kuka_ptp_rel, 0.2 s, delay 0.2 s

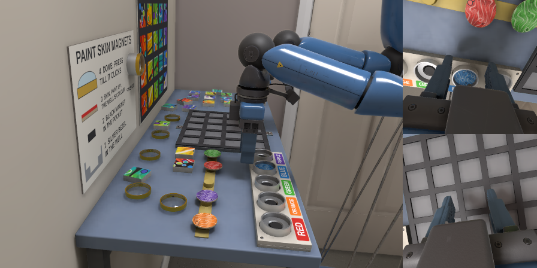R joints 0 -18 122 -3 -72 5, 435 -228 75, 52 -5 -85, -10 -100 0, 53. L joints -26 8 96 0 -105 20, 444 41 50, 0 0 -100, -10 -99 0, 53. Torso joints 745. Base. Camera 568 732 362, -3 -93 -36, -100 1 4

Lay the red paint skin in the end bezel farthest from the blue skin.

L: PTP_REL {A1 0.78, A2 3.59, A3 -6.35, A4 0.00, A5 2.76, A6 -0.78}
